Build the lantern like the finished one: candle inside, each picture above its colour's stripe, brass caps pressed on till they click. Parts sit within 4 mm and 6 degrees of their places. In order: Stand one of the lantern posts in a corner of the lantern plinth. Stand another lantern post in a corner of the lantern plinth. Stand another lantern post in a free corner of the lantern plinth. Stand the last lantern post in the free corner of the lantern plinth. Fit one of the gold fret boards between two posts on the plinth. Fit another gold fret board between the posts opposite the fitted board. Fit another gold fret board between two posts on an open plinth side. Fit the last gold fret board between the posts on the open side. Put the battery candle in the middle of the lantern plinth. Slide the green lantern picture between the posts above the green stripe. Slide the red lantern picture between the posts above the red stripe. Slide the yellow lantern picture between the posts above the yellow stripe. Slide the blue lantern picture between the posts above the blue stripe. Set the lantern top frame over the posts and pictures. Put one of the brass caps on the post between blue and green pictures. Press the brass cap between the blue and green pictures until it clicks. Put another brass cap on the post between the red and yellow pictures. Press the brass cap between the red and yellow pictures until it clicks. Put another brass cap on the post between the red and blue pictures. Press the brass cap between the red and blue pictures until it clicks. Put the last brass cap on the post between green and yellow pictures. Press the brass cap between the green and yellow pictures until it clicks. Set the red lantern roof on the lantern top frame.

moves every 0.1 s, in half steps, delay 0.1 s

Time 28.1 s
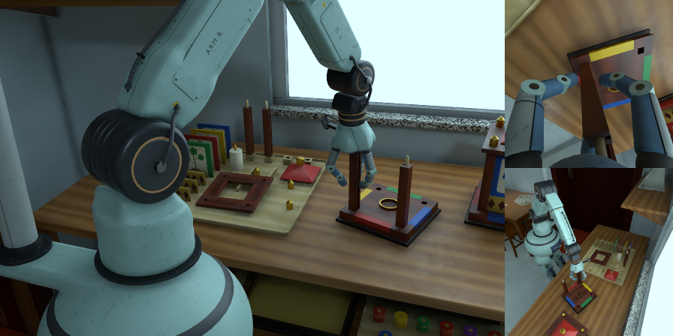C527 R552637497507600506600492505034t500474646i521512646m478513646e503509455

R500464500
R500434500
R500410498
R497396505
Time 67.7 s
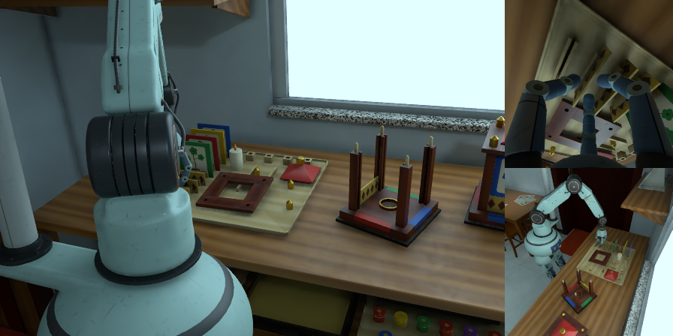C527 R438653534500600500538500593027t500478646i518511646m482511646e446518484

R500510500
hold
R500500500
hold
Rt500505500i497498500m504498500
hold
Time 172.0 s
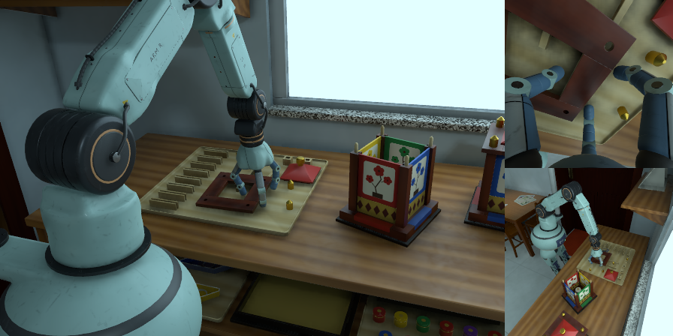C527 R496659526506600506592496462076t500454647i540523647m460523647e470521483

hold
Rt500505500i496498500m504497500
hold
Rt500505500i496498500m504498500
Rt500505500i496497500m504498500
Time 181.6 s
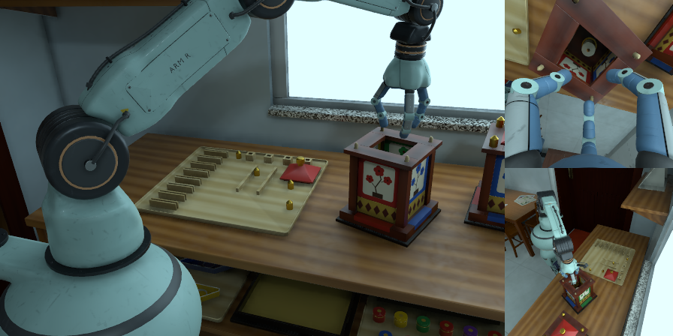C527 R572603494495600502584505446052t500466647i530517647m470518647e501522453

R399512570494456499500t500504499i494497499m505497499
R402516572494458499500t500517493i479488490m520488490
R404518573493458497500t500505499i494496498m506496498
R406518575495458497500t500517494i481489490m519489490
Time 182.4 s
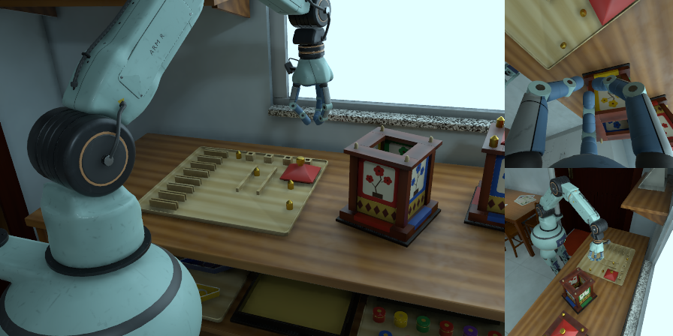C527 R530610526504600491600497508011t500484644i511506643m489506643e478511469

R414516586497456494500
R414522586497458494500
R414528588497458494500
R422542585499460496500i501500500
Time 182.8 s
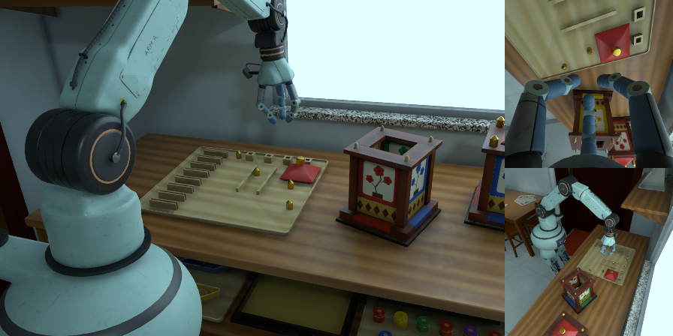C527 R509615547512599491590493544028t500478646i519511646m481511646e465516482

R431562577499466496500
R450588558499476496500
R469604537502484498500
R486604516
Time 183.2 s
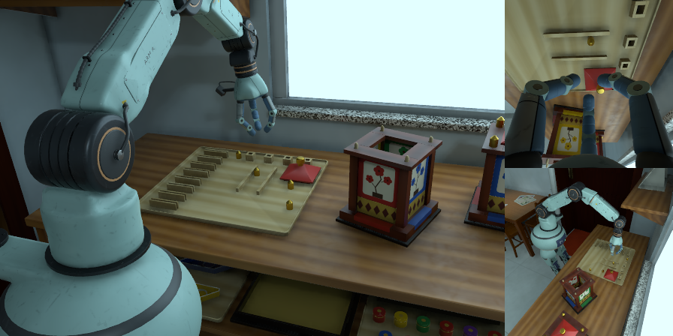C527 R497633560516598493579492561029t500478647i519511646m481511646e461529492

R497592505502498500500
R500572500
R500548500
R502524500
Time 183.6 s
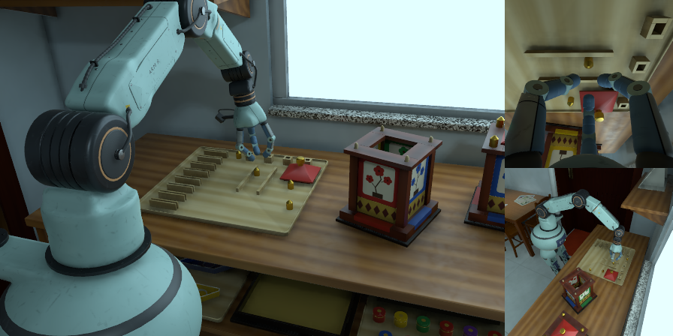C527 R496648560516598493578491561029t500478647i519511646m481511646e462537496

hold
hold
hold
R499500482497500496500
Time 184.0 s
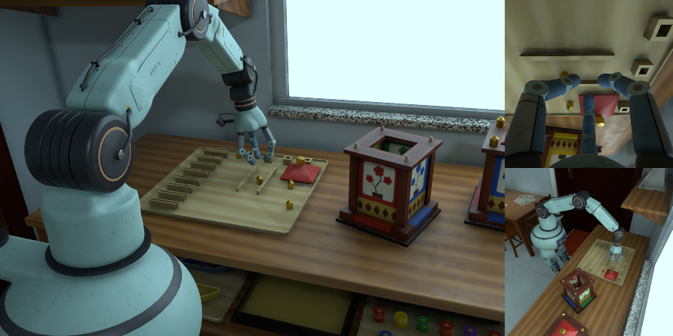C527 R497650560516599494579491561029t500478647i519511646m481511646e462538497

R501500464497500490500
R503500453494500487500
R505500451494500487500
R504500457494500489500
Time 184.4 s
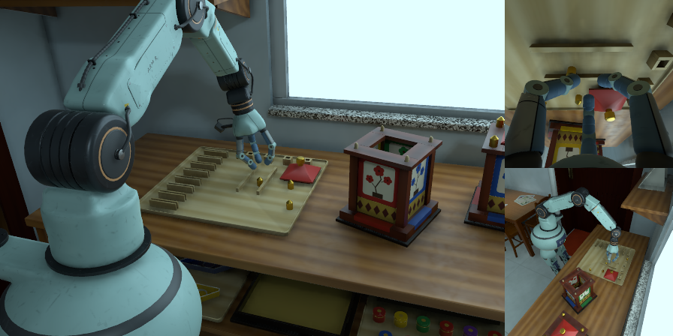C527 R497650552523597491578487562029t500478647i519511646m481511646e461534495

R501498469497500490500
R500500484
hold
R502500500498500500500
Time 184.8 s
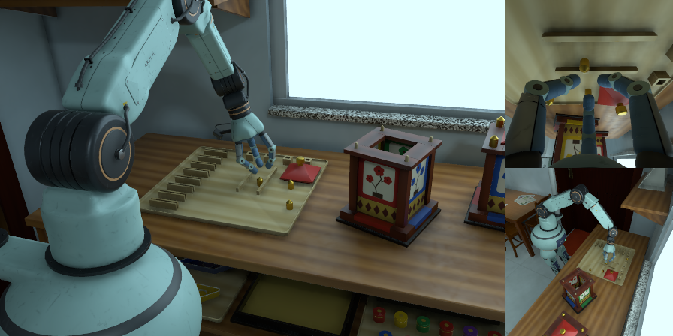C527 R498650547528595489577484562029t500478647i519511646m481511646e460530493

hold
R500500500
R500500498
R501504492
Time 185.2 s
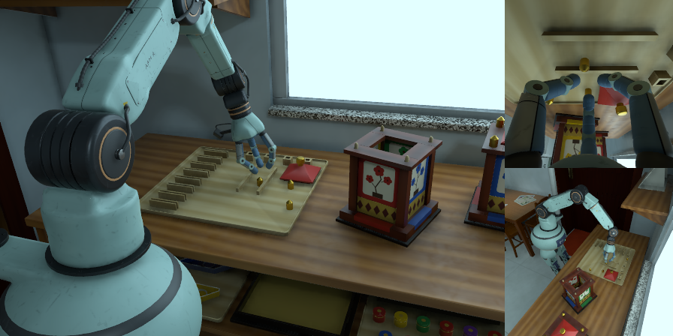C527 R498650547528595488577485562029t500478647i519511646m481511646e460530493

R504510485500502498500
R502526488
R501540496
R500540500
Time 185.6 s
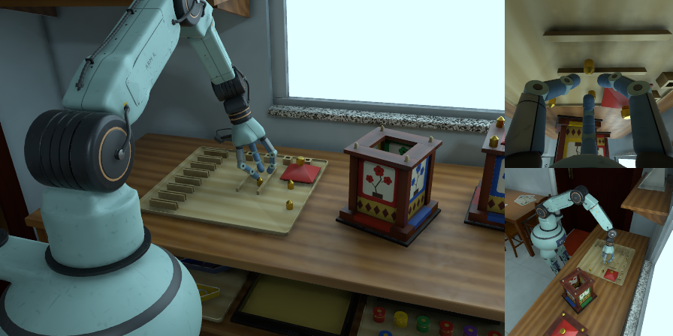C527 R498655544529595488577484561029t500478647i519511646m481511646e460532494

R500530500
R500514500
R500504500
hold
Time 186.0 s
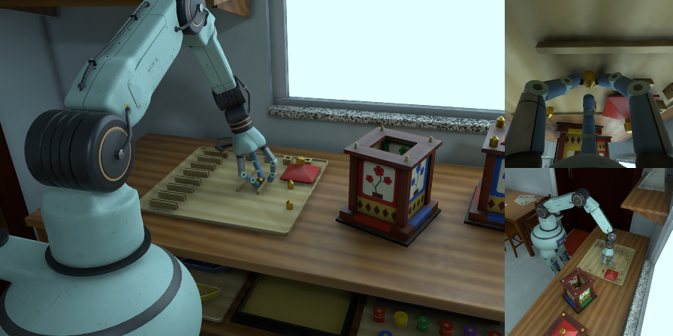C527 R498659544529595488577484561029t500478647i519511646m481511646e461535496

hold
Rt500505500i496498500m504498500
hold
Rt500505500i496498500m504498500
Rt500505500i496498500m504498500
Ri496497500m504498500
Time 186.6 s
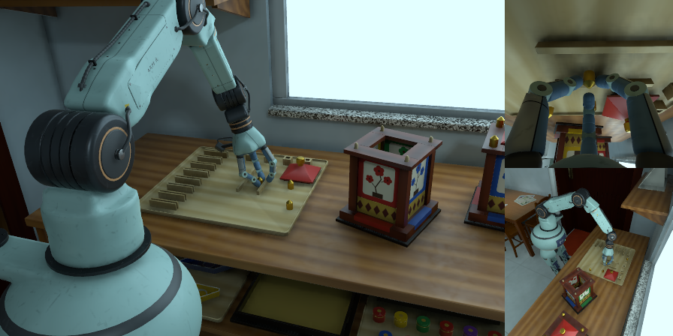C527 R498659545529595488577484561021t500482647i516510647m484509646e461535496

Rt500502498i497498498m503498498
Rt500505497i493495496m506497497
Rt500508496i490493494m508495495
R500486500i491493495
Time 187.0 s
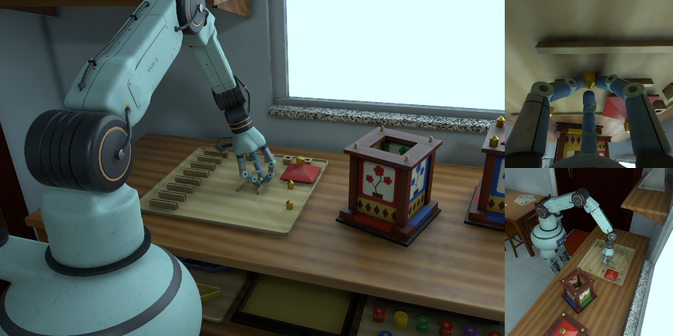C527 R498659545529595488577484561014t500484646i514509646m489506644e461535496

R500462500t500508497i490492495
R500432500m503499499
R500408500i492491495
R509394495
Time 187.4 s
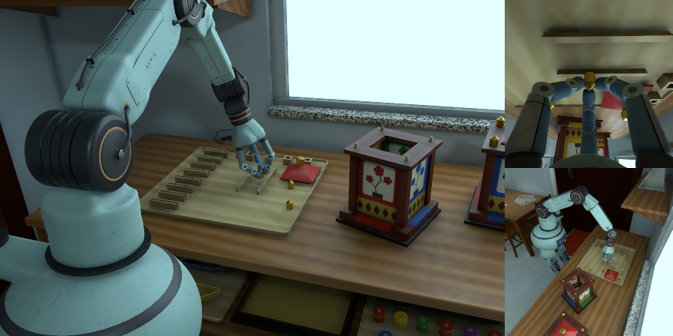C527 R499651545529595488577484562010t500485646i512510646m493504642e460529493

R526390486498498500500
R549400474
R573418463500496500500i493490495
R592438456500496500500
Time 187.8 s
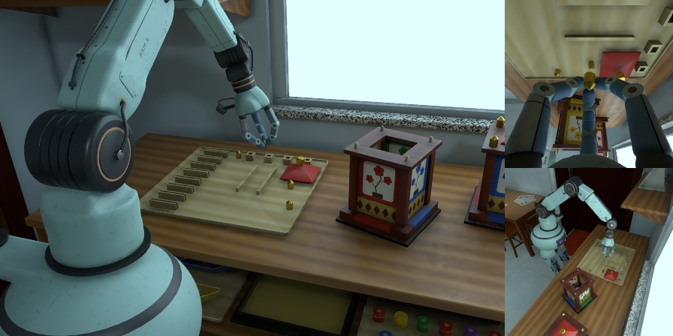C527 R506626541529595489576484563010t500485646i513510646m493504643e461514481

R602454450498496500500
R606468450498494500500
R609472447500494500500
R607474447500494500500
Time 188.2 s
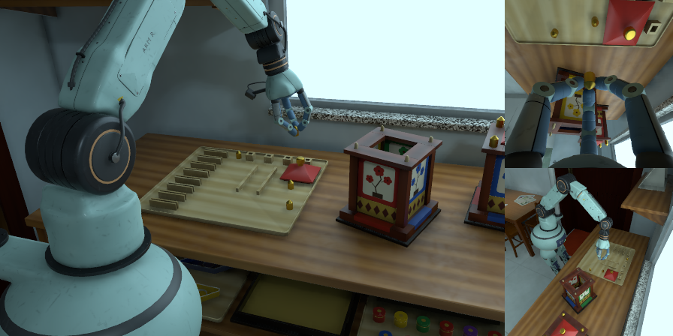C527 R525617532529595489574485565009t500485646i513509646m494504642e468511475

R605474448498494498500i493489495
R607474447498496498500
R607474447500496498500
R609474447500494500500
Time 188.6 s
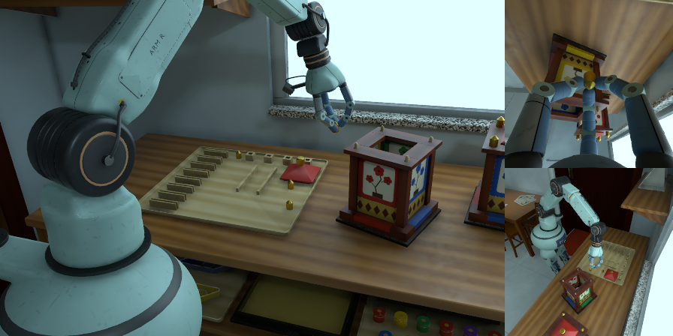C527 R549611520529595490572486568010t500485646i513509646m494504642e478512469

R607474447500494500500
R605474448500494498500
R605474448500494498500
R604478450
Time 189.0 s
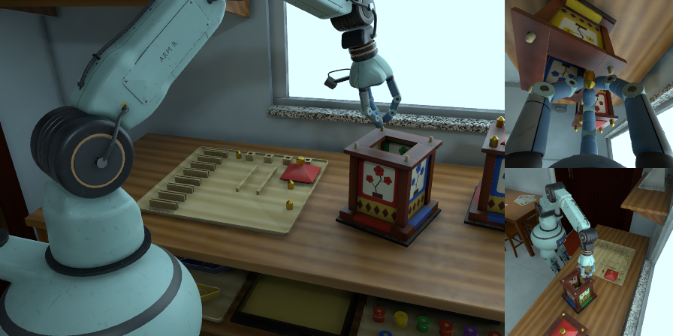C527 R572606509529595491569486571009t500485646i514509646m494504642e490517463

R594488453500496498500
R573504465498496498500
R547520477
R523524490500498498500
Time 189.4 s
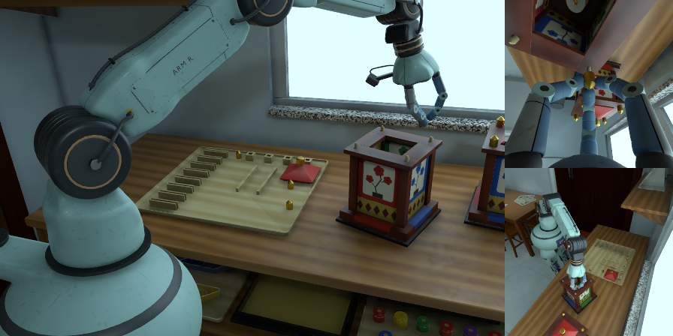C527 R594604499529595492566486574009t500485646i514509646m494504642e503530459

R508512497
hold
Rt500508496i493489494m502500499
hold
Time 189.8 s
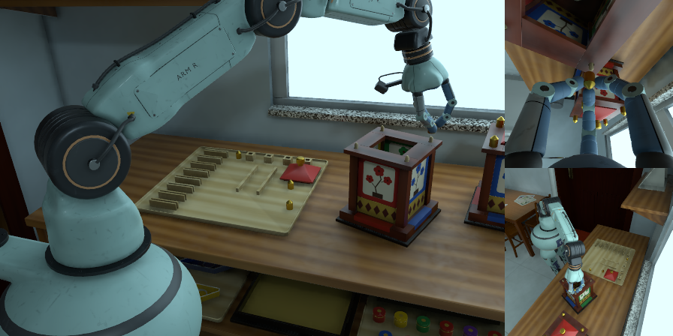C527 R595606498530595492566486574009t500485646i514509646m494504642e503531459

R502502502501500504500
R507506503503500508500
R507512503503500510500
R504512501
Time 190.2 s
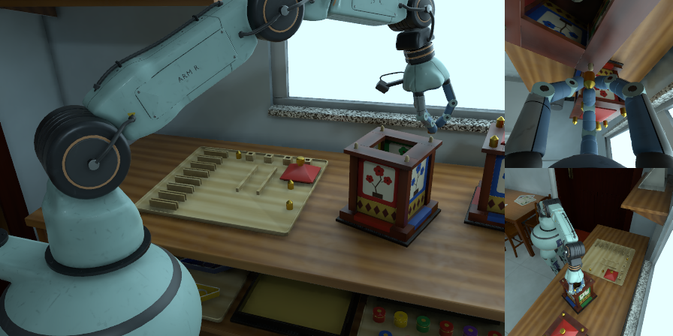C527 R596607498526596493566487574010t500485646i514508646m494504642e506535459

R500510500
R498510500
R498510500
R500508500
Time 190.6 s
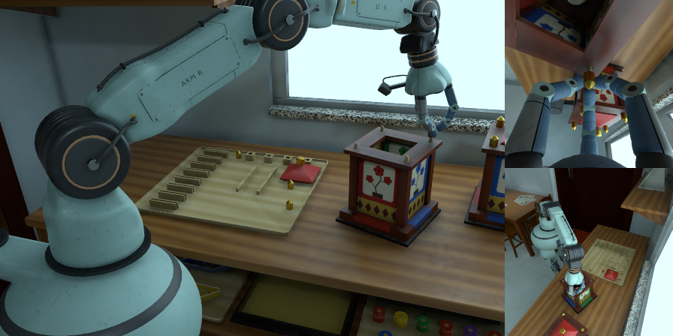C527 R596609498525597493566488574010t500485646i514508646m494504642e506536459

R500506500
R500508500
R500508500
R500508500
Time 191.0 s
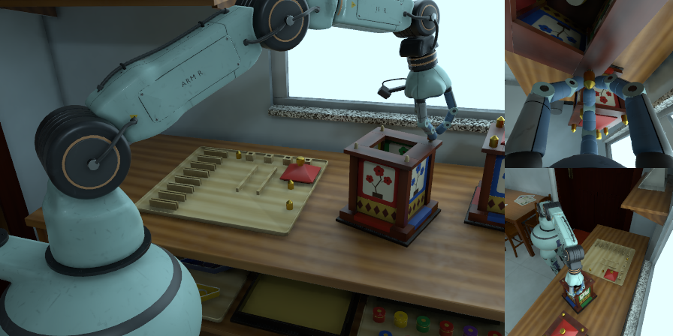C527 R596611498525597494566488574010t500485646i514508646m494504642e506537459

hold
R500502500m500499500
hold
hold
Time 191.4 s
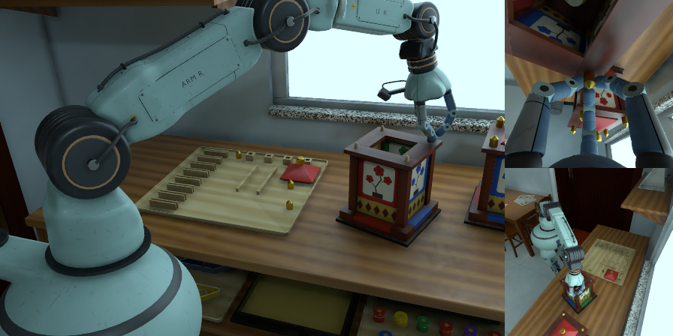C527 R596612498525597493566488574010t500485646i514508646m494504642e506537459

Rt500506497i494493496
Rt500502499i498497499
Rt500499500i501500500m499501500
Rt500497500i503501500m497502500
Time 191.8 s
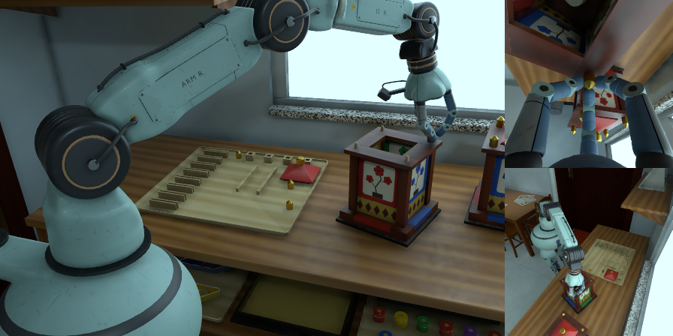C527 R596612498525597494566488574011t500484646i515509646m494503642e506537459

Rt500496500i503502500m496502500
hold
Rm497502501
Rm495503502
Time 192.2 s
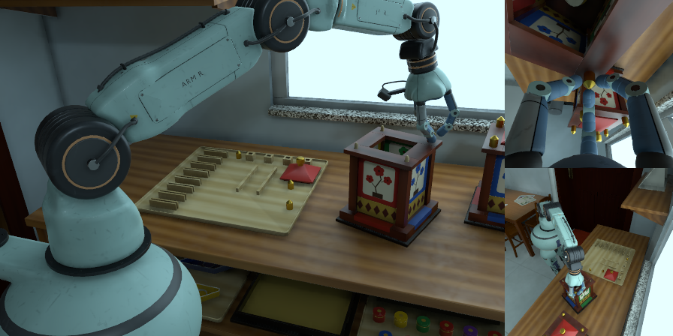C527 R596612498525597493566488574018t500480646i517511646m490505642e506537459

Rm494504503
R498494502501500506500m494504503
R496488503504500512500t500499500m495503502
R494484503505500517500
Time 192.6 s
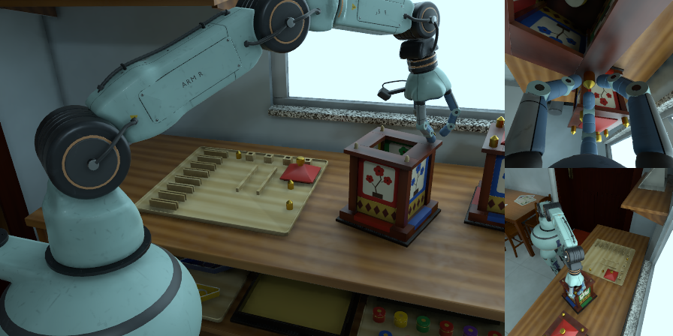C527 R596612499523597494567489574023t500480646i518511646m485509645e507538459

R492484501505500519500m498501501
R496490501504500514500
hold
hold
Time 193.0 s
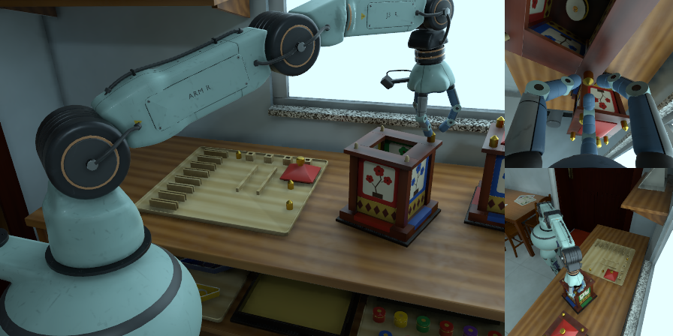C527 R594609499512599497568494574026t500479646i518511646m482511646e511548459

hold
Rt500505500i496497500m504497500
hold
Rm504497500
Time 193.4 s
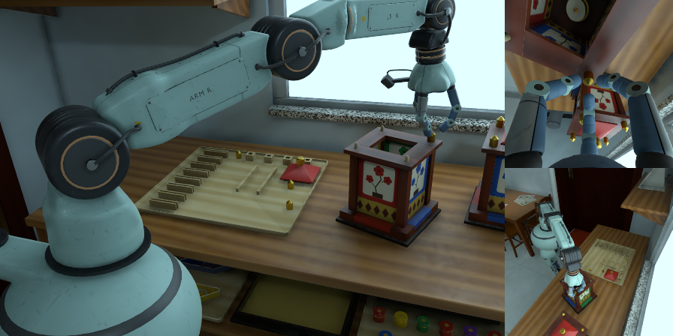C527 R594609499511599497568495573025t500480646i517510646m482510647e511549459

Rt500505500i496497500m504498500
Ri496498500m504498500
Rt500505500i496498500m504498500
Rt500501499i499499499m502499499
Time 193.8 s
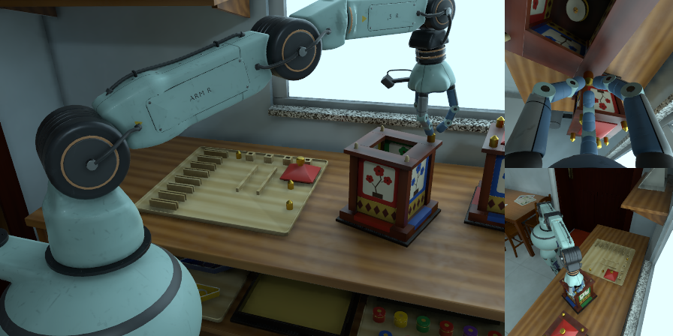C527 R594609499511599497568495573012t500486646i513507647m487507647e511549459

Rt500509496i489494494m511494494
Rt500502500i498499500m502499500
Rt500508496i490494494m510494494
Rt500509495i488493492m513493492
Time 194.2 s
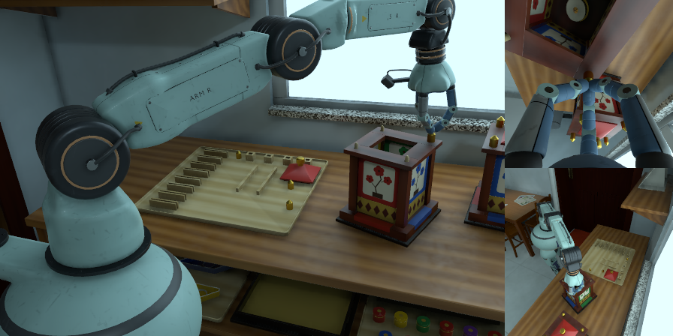C527 R594609499511599497568495573000t500492645i507504644m493504644e511549459

Rt500498501i502501501m498501501
Rt500499501i500500501m500500501
hold
Rt500504498i494497497m505497497
R500502500t500511494i486492491m514492491
R498506500t500502499i497499498m503498498
R498512500m503499499
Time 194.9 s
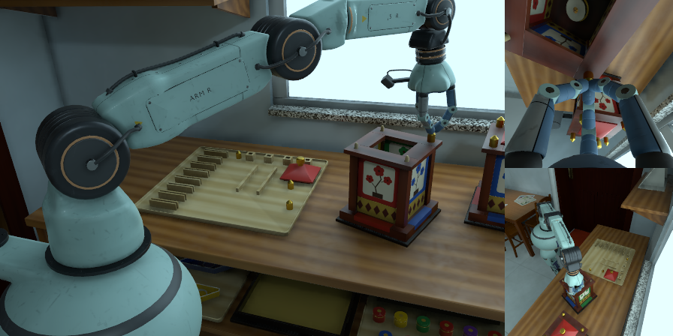C527 R594609499511599497568494573000t500493644i505503644m494503644e511548459

R500520500t500501500i497499499m503498499
R502528500
R502536500m504498498
R502544500
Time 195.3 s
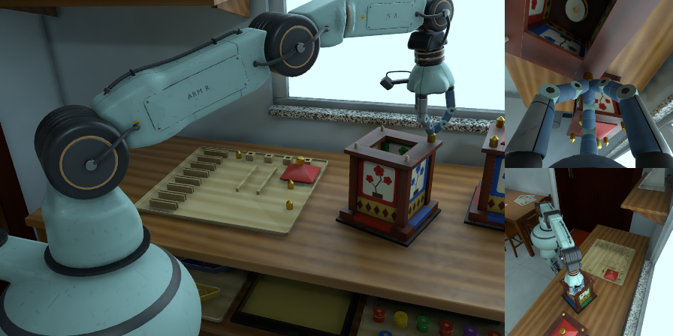C527 R594609499512599498568494573000t500493644i506504644m494504645e511548459

R500546500
R502546500
hold
hold
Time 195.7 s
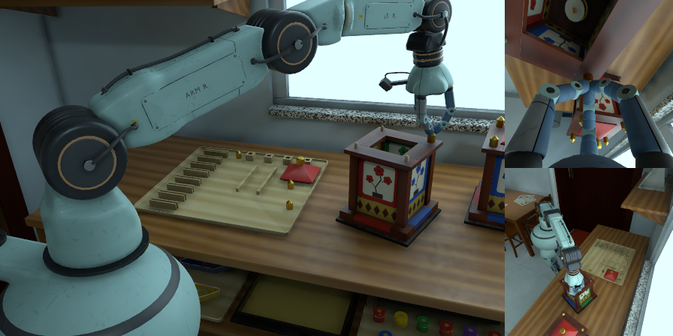C527 R594610499513599498567493574000t500493644i505505644m492505645e510546459

hold
R502518500500500502500t500499500i499498500m504497498
R500492500t500493502i506501502m497501500
R498466498500500500500t500486502i513506503m490506501
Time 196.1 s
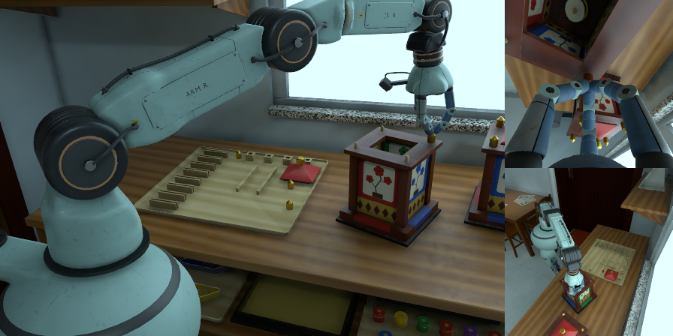C527 R594610499513599498567493574000t500492645i506504644m492504645e510545459

R490446502t500485502i514508502m487508502
R463452522502496500500
R438478546502492500500
R421502563502488500500
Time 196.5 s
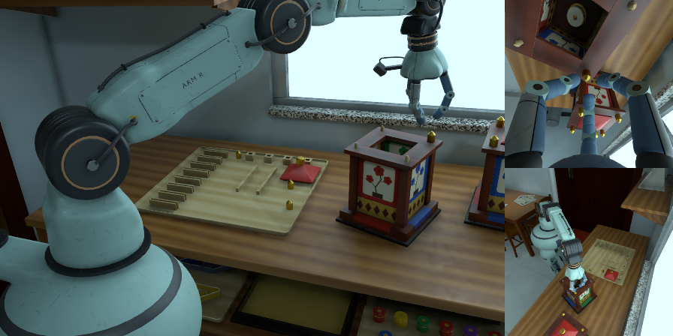C527 R589601502513599499566492575029t500477647i519511646m480511647e507537459

R414522572502488502500
R414532576502488502500
R416536575502486502500
R416536575502486502500
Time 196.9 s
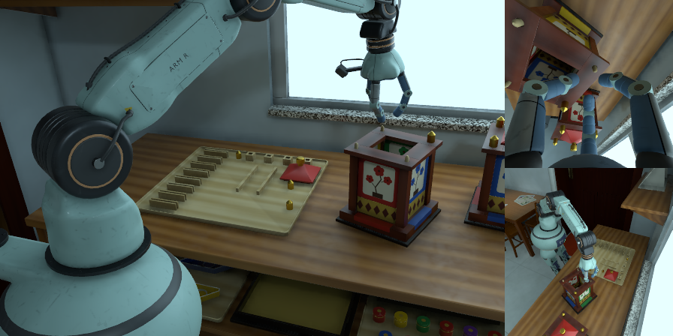C527 R570606518513599502559491581032t500476647i520512647m479512647e496525464

R412536576502486502500
R412536576504486501500
R414536576504488501500
R412536576502488502500
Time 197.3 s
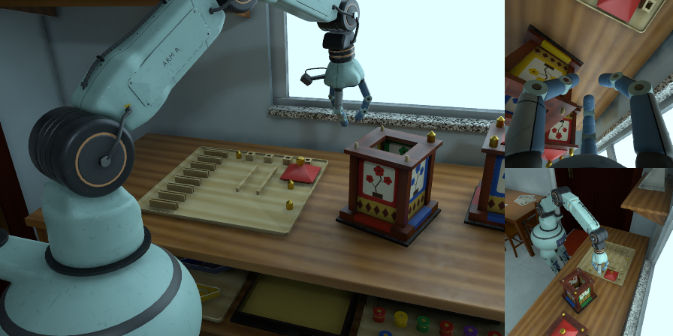C527 R551613534512599505550490586032t500476647i521512647m479512647e487522471

R412536574502486502500
R412536576504486501500
R412536574504488501500
R412536574502488502500
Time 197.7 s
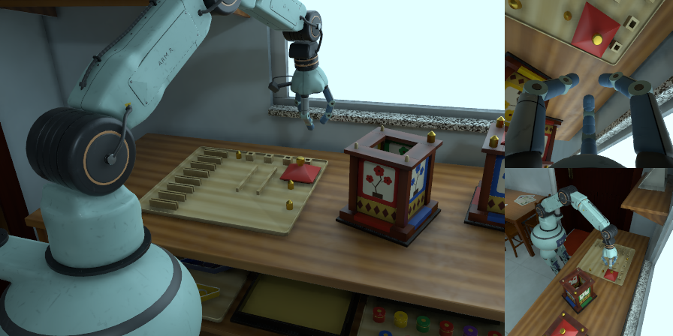C527 R532621551511599508541488590032t500476647i521512647m479512647e479524479

R412536574502486502500
R412536576504486501500
R410536576504486501500
R412534572502486502500
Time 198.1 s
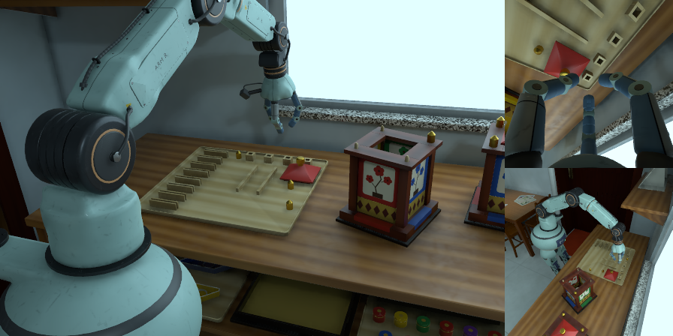C527 R510630569509599511531487594032t500476647i521512647m479512647e469532490

R410536574502486502500
R412540574504488501500
R416544570504488501500
R426552560502490502500
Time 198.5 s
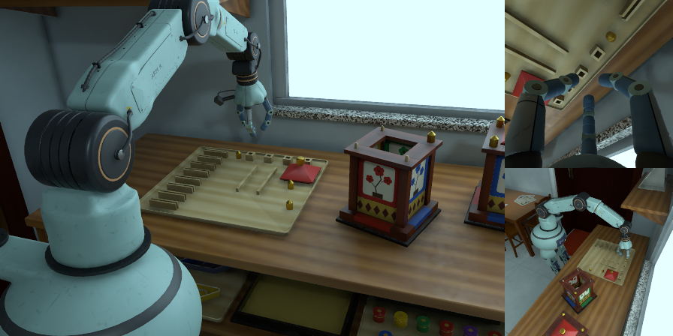C527 R491638585507599513522486596032t500476647i521512647m479512647e461544499

R442558547502492502500
R466554529502494502500
R484544513
R496524503
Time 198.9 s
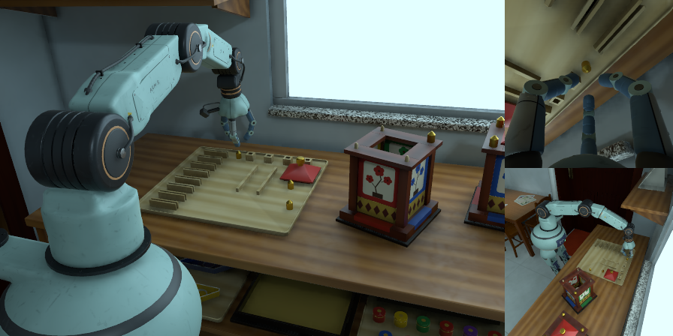C527 R482649592506599514518485597032t500476647i521512647m479512647e457556503

hold
hold
hold
R500508498
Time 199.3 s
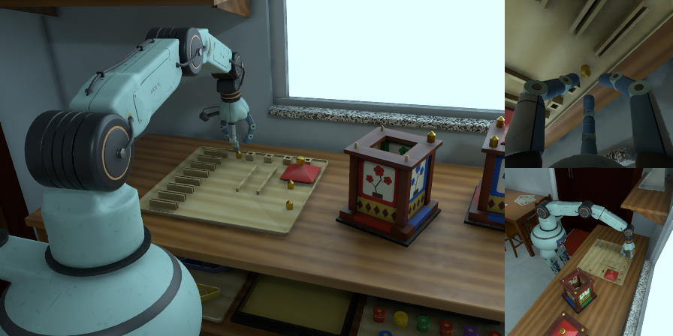C527 R482651592505599514518485597032t500476647i521512647m479512647e457558504

R500518498502500498500
R500532498
R498540500
R500536500
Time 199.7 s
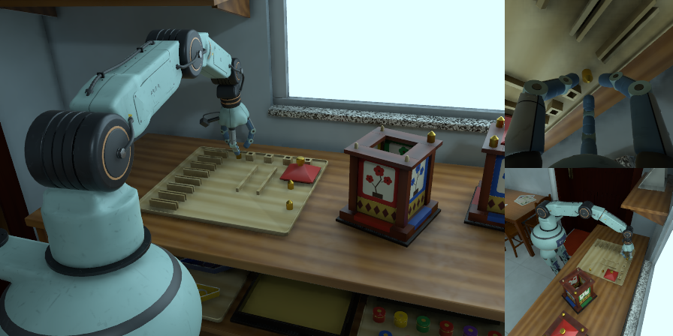C527 R482656591506599515518484597032t500476647i521512647m479512647e457559504

R500526500
hold
R500504500
hold
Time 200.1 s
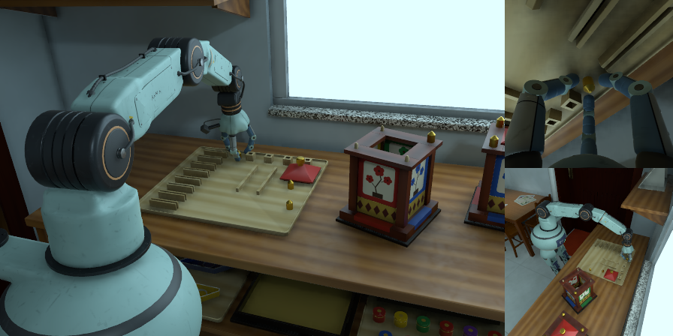C527 R482660591506599515518484597032t500476647i521512647m479512647e457564505

hold
Rt500505500i496497500m505497500
hold
Rt500505500i496497500m505497500
Rt500505500i496498500m506497499
Rt500505500i496498500m506497499
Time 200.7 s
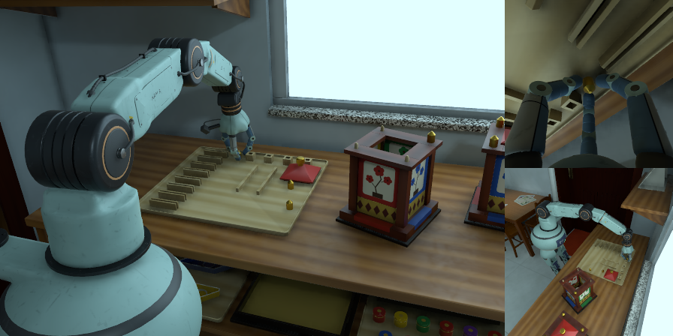C527 R482660591506599515518484597021t500481647i517509647m484509647e457564505

Rt500505500i496498500m505497500
Rt500505500i496497500m504497500
Rt500502499i497498499m502499499
Rt500506497i492495496m507496496
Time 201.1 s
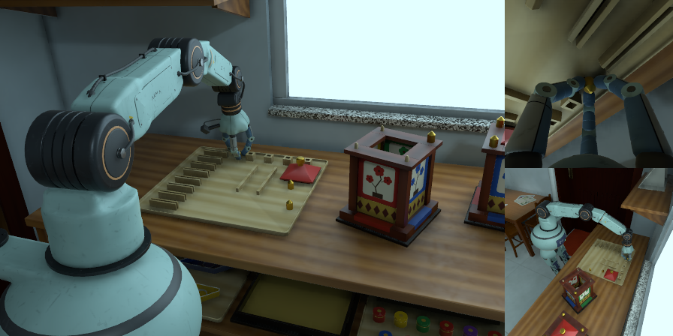C527 R482660591506599515518484597014t500486647i514508648m488507647e457564505

Rt500509494i487492492m512493492
R501488496t500511494i486492491m514492491
R507466491500502500500i487492492m513493492
R520448475498504500500
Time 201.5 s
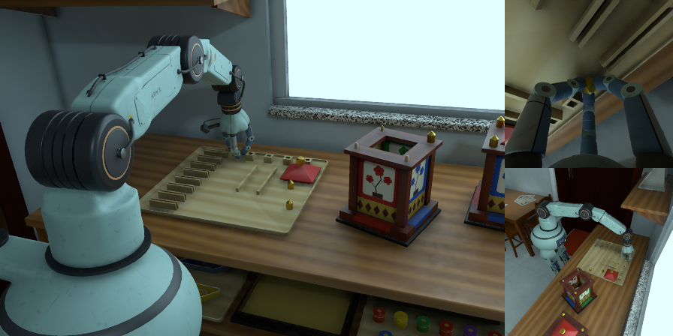C527 R482658591506599515518484597011t500487646i513507646m489506646e457562504

R537442450498508500500m512494493
R552444429498512502500
R560450418496512503500
R564456415496512501500
